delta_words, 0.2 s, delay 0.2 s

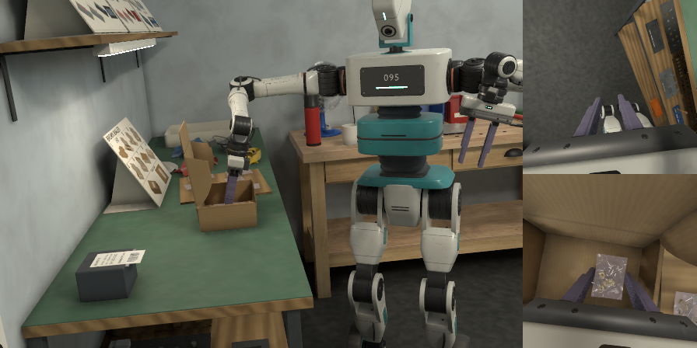R -154 544 1712, -26 97 -2, -7 0 100, 71. L 534 397 1458, -25 97 7, -93 -26 25, 40. Base. Camera 568, -2 26 97, 100 8 0

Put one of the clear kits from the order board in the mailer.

R down 2 tipaway 0 open 15 L right 0 B500500500
